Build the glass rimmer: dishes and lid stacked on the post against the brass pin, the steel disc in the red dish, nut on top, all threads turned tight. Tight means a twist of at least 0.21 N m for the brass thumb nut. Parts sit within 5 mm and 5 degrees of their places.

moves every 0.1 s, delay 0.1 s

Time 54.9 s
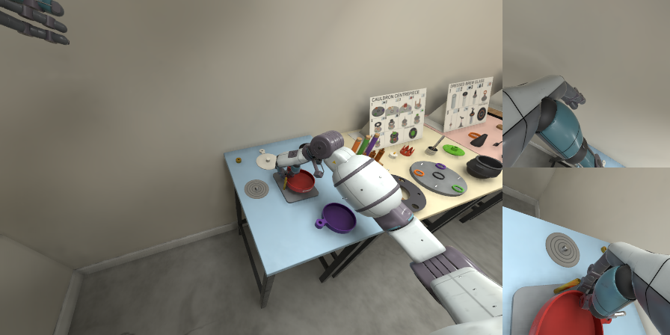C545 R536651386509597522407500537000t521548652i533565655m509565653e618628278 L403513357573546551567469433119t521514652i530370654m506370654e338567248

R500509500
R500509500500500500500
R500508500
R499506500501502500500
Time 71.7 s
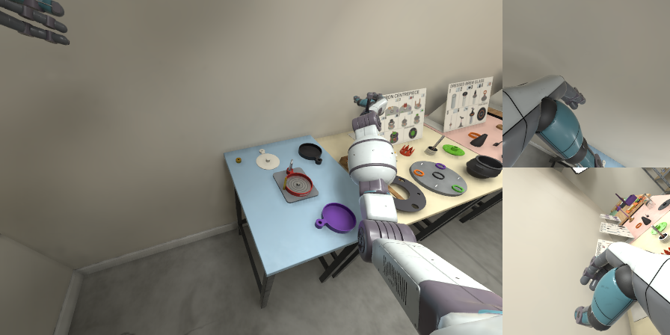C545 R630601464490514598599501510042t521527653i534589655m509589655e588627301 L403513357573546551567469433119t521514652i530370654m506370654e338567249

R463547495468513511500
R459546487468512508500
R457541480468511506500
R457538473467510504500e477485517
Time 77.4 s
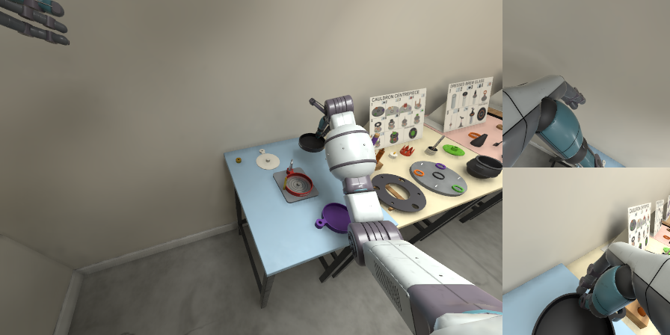C545 R579631434478596519566500575000t521549653i534564655m508566654e584630300 L403513357573546551567469432119t521514652i530370654m506370654e338567248

R481500492500471502500
R480500491500472501500
R480500489500472501500
R478500488499471502500
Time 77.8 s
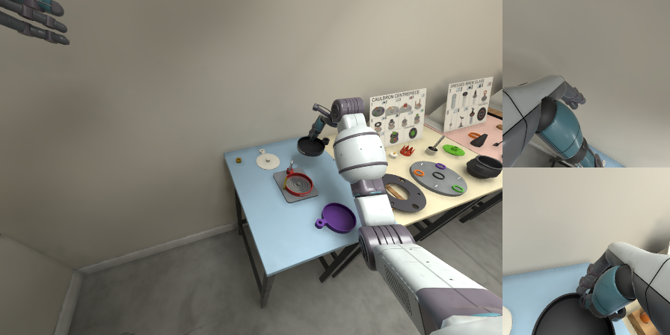C545 R570631430473596508529500596000t521549653i534564655m508566654e590630297 L403513357573546551567469432119t521514652i530370654m506370654e338567248

R478501486499471502500
R478500485499471501500
R478501482499472501500
R478500481499472502500
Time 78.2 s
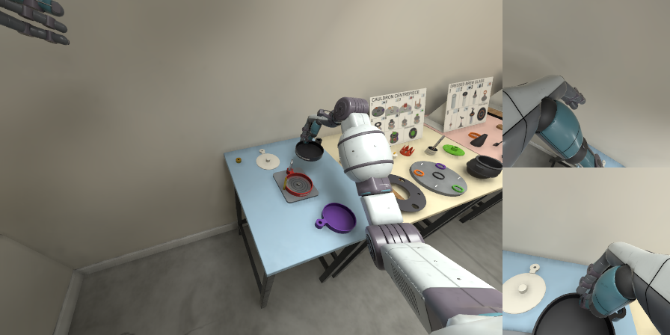C545 R560631422472596496485500599000t521549653i534564655m508566654e595628297 L403513357573546551567469432119t521514652i530370654m506370654e338567248

R478500478499471502500
R478499477499471501500
R478500474499472501500
R477501472499472501500
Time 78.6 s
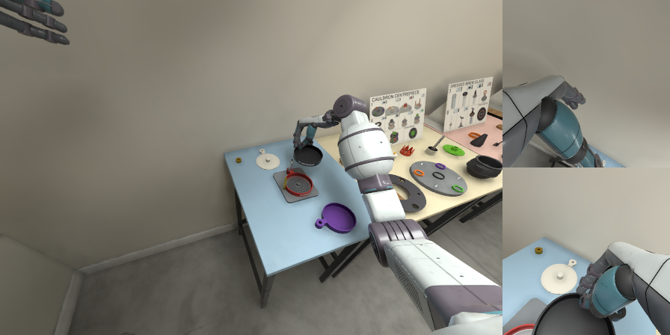C545 R549631410477596484441500581000t521549653i534564655m508566654e597625298 L403513357573546551567469432119t521514652i530370654m506370654e338567248

R478501469498471501500
R479500466498471500500
R480500464498473500500
R481500465498476501500e502499500
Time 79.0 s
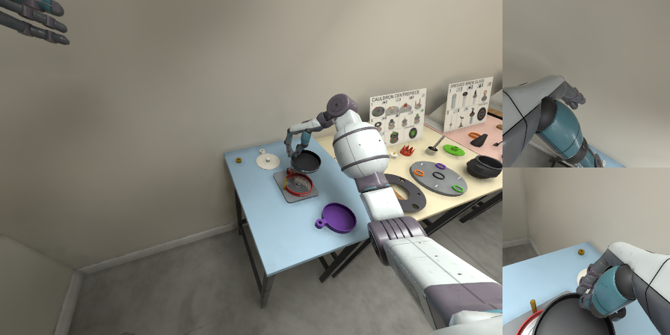C545 R542631397485596477415500553000t521549653i534564655m508566654e597624299 L403513357573546551567469432119t521514652i530370654m506370654e338567248

R485499471498484501500i496485494e510497497
R490500478498492500500e510499495
R495500488
R499501496499499501500
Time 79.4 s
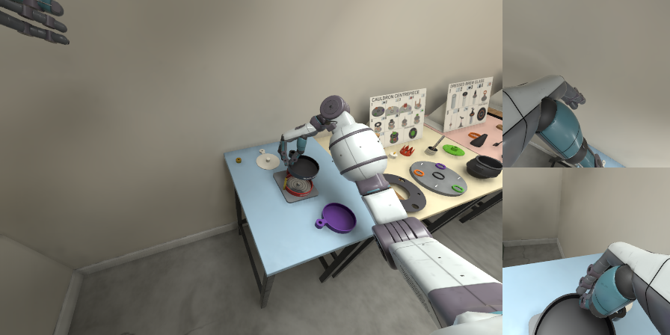C545 R536631386491596474406500535000t521549653i534564655m508566654e600624298 L403513357573546551567469432119t521514652i530370654m506370654e338567248

hold
R500500501499500500500
R500500501
R501502501498501500500
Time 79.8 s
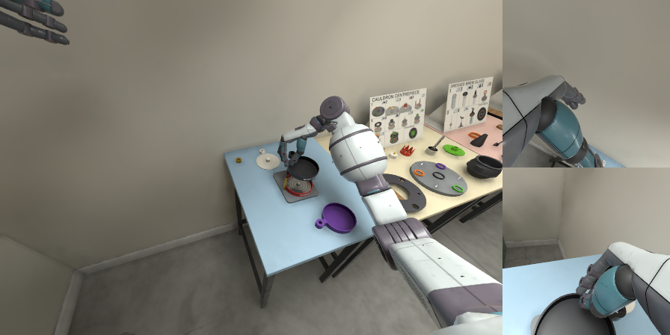C545 R536631385490596473406500535000t521549653i534564655m508566654e600624298 L403513357573546551567469433119t521514652i530370654m506370654e338567248

R502504501497502500500
R502507502497503500500
R502511503497503499500
R502517502497502499500
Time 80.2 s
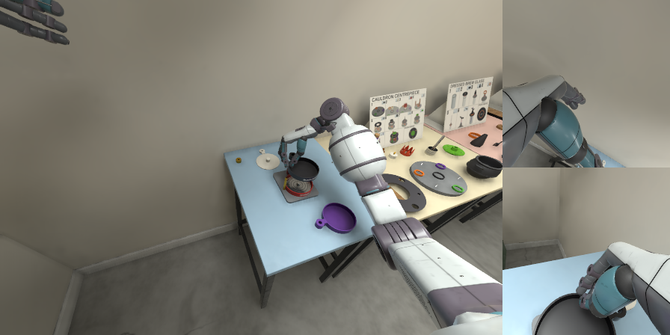C545 R537633386489595469407502538000t521549653i534564655m508566654e599625298 L403513357573546551567469433119t521514652i530370654m506370654e338567248

R501522501
R500522500
R500518500
R500510500
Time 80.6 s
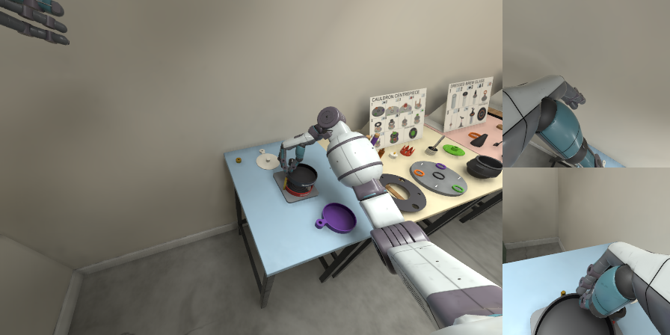C545 R537642386489594467408503539000t521549653i534564655m508566654e599626296 L403513357573546551567469433119t521514652i530370654m506370654e338567248

hold
R500499500501500500500
R500499500
R500500500
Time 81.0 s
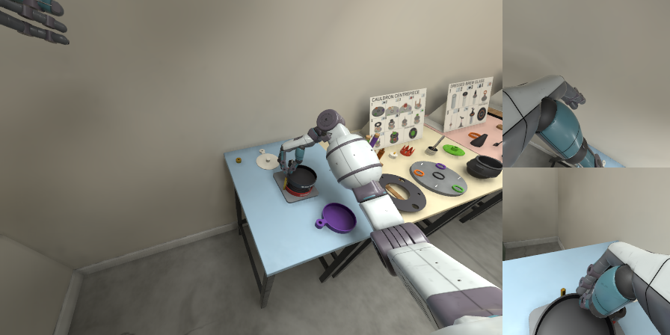C545 R537644386489594468408503539000t521549653i534564655m508566654e599627295 L403513357573546551567469432119t521514652i530370654m506370654e338567248

R499502500
R499503500500501500500
R500506500
R500507500
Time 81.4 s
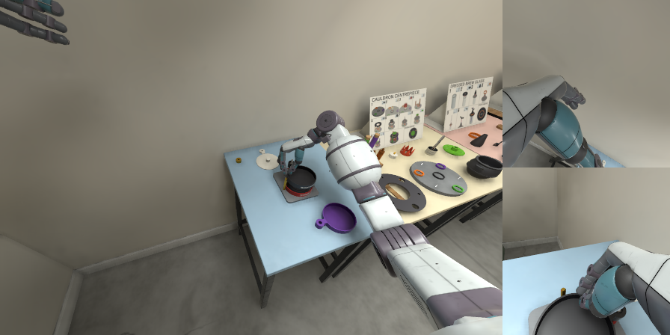C545 R537645386489594468408502539000t521549653i534564655m508566654e599628295 L403513357573546551567469433119t521514652i530370654m506370654e338567248

R500508500
R500509500t505528488i496485492
R500509500
R500508500500500499500
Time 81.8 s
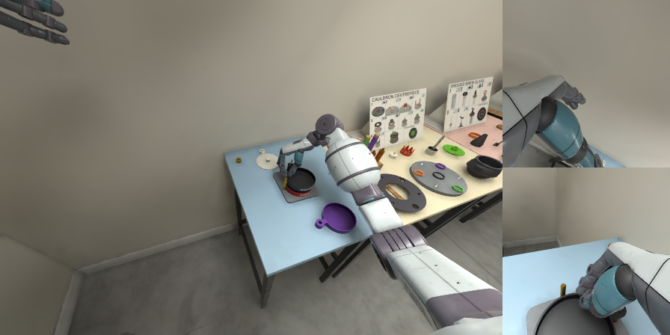C545 R537649386489594468408502539000t521549653i535564654m508566654e598629294 L403513357573546551567469433119t521514652i530370654m506370654e338567248

R499506500501502499500
R498504500502503499500
R499502500502503499500
R499501500501503499500
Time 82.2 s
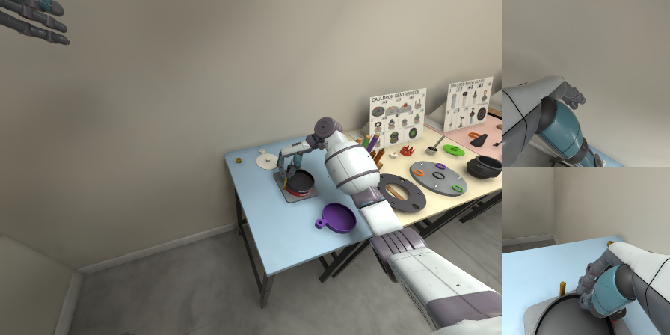C545 R536651387489595470409503542000t522549653i535564654m508566654e599630292 L403513357573546551567469432119t521514652i530370654m506370654e338567248

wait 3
Rt502514495i497492497m500494497
Rt499500500i500499500m500499500
R500499500t500499500i500501500m500501500
hold
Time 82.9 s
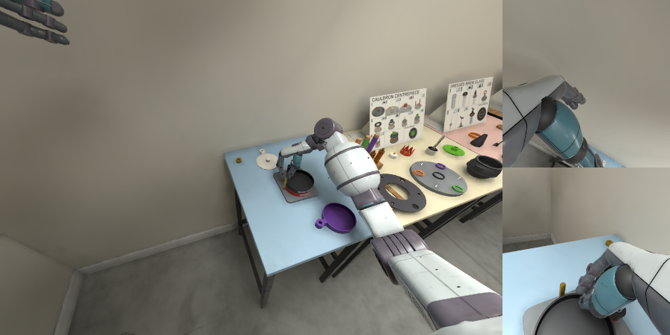C545 R536651387489595471410503544000t521547653i536565654m509567654e599630291 L403513357573546551567469432119t521514652i530370654m506370654e338567248

Rt500500499i500501499m500501499
R500498500i500501500m500501500
R500490500t500496500i500506500m500505500
R501479499t500491500i500511500m500509500
R507467494502500501500t500489500i500513500m500511500
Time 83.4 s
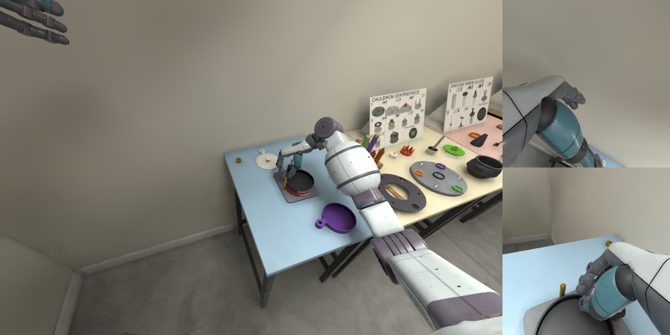C545 R536649387489595471410503544003t521545653i536567654m509570654e599630292 L403513357573546551567469433119t521514652i530370654m506370654e338567248

R516460487503499501500t500489501i499513501m500511501
R529463476504497502500t500489501i498511501m500511501
R539472468506496504500t500492500i498509500m500509500
R546486462507495505500e534507460
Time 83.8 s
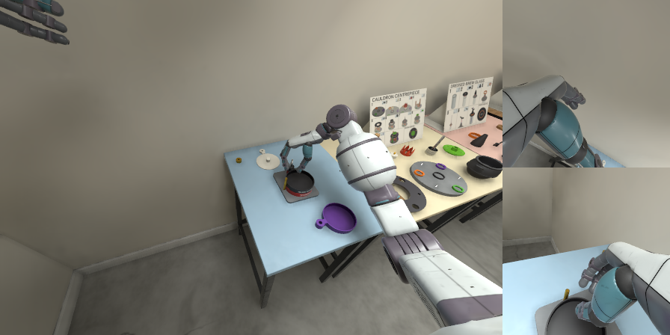C545 R543634381488596476409500542032t521532654i535584655m509584655e607627289 L403513357573546551567469432119t521514652i530370654m506370654e338567248

R549495460507495505500e533508454
R549499459508494505500e532506450
R548500459508494505500e529505448
R549501459508494504500e525504448
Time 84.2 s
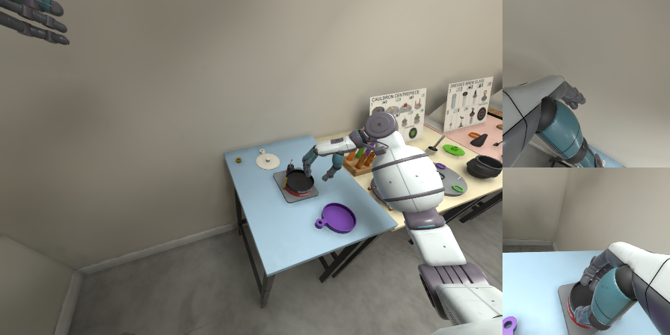C545 R563630365482598488407488535041t521527653i533589654m509589654e621630269 L403513357573546551567469432119t521514652i530370654m506370654e338567248

R549503460508494504500e520504449
R548510461508494504500e514505449
R545520463507495504500e508507451
R536531470505496503500e501509458
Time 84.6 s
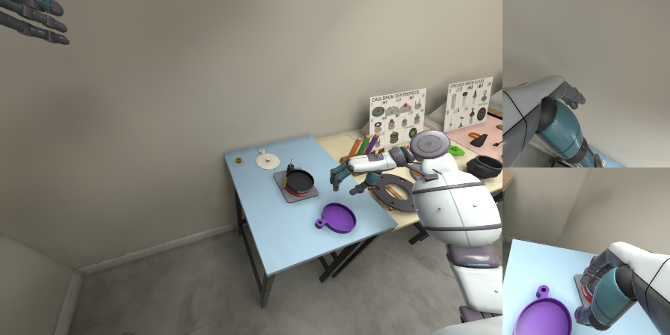C545 R584632348476597500406477525042t521527653i533589654m509589654e630633246 L403513357573546551567469432119t521514652i530370654m506370654e338567248

R527538479504496502500
R517535487502497501500
R510526493
R504514497
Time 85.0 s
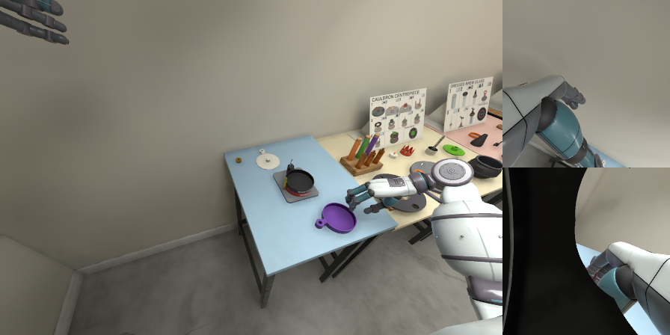C545 R596645338472596506406471518042t521527653i533589654m509589654e629637231 L403513357573546551567469432119t521514652i530370654m506370654e338567248

R501504499500500500500
hold
hold
R500508500t500502500m500499500
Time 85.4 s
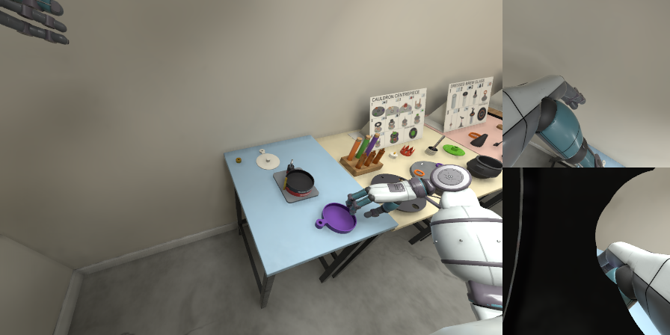C545 R598649338471596506406471518042t521527653i533589654m509589654e629637229 L403513357573546551567469432119t521514652i530370654m506370654e338567248

R500515500t500505500i500496500m500495500
R500519500t500509500i500493500m500492500
R500518500t500504500i500490500m500494500
R500516500t500503500i500496500m500495500
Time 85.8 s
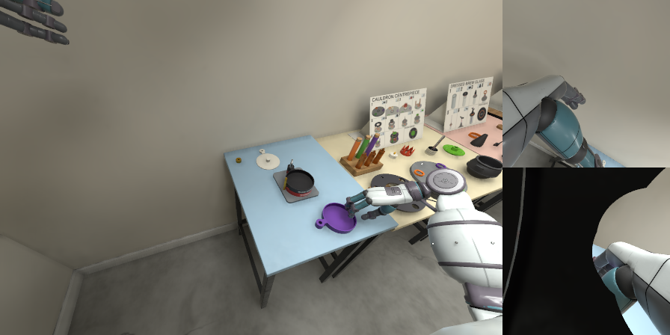C545 R598654338471596506406471518033t521532653i533585654m509585654e627638228 L403513357573546551567469433119t521514652i530370654m506370654e338567248

R500514500t500503500i500496500m500496500
R500509500
Rt500501500i500499500m500499500
Rt501509498i500496499m500495499
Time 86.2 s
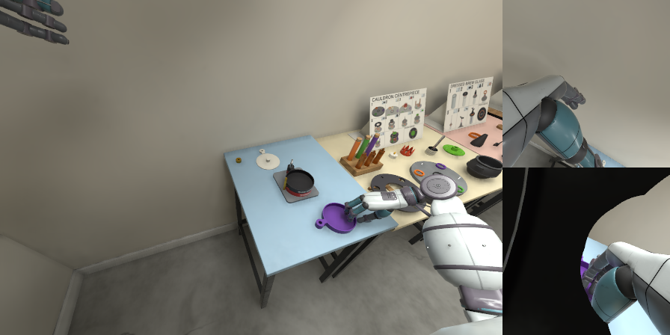C545 R598660338471596506406471518021t521537653i533578654m509579654e626639227 L403513357573546551567469432119t521514652i530370654m506370654e338567248

Rt502517495i499492498m500491497
Rt501514496m500493497
R501500500t501516495i499491498m500492497
R502501500t502516494i499491497m499491496
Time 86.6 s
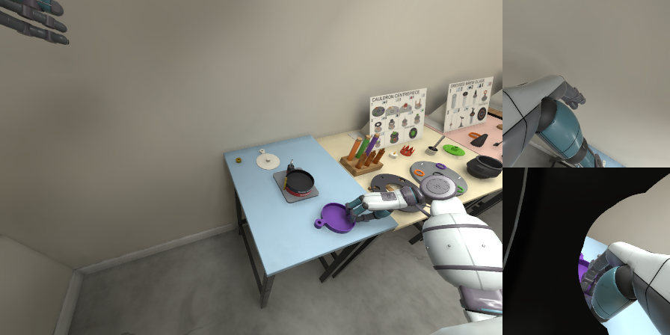C545 R597660338472596506406471518002t523549650i533572653m509572652e626639227 L403513357573546551567469433119t521514652i530370654m506370654e338567248

Rm499492497
Rt501510497i499493498m499493498
R500500500500501500500t500508498i499494499m500494499
Ri499493498m500493498
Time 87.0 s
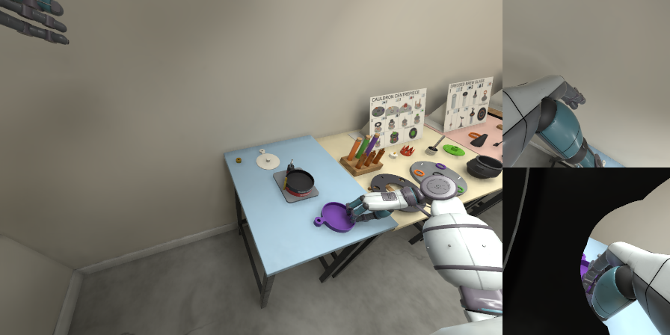C545 R598660338472596506406471518000t523551650i533571653m508571652e626639227 L403513357573546551567469432119t521514652i530370654m506370654e338567248

Rt501512495i499492497m500492497
Rt502515494i499491497m499491496
Rt502518492i498490496m499490495
hold
Rt502519493i498488496m499489496
R500501500
hold
R500500500
